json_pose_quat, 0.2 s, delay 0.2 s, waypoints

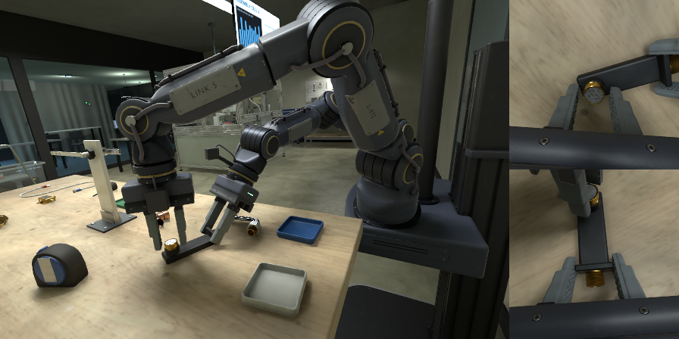R 367 498 20, 26 59 -76, 92 -40 0, 40. L 400 575 39, 0 0 -100, -72 -70 0, 34. Camera 46 824 267, 51 -82 -26, -86 -51 -8
{"right": {"position": [0.367, 0.498, 0.020], "rotation": [0.190, -0.786, -0.513, -0.288], "gripper": 0.040}, "left": {"position": [0.400, 0.575, 0.039], "rotation": [0.002, 0.921, -0.389, 0.000], "gripper": 0.034}}

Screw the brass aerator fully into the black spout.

{"right": {"position": [0.367, 0.497, 0.020], "rotation": [0.186, -0.785, -0.516, -0.288], "gripper": 0.025}, "left": {"position": [0.400, 0.574, 0.039], "rotation": [0.002, 0.999, 0.046, 0.001]}}
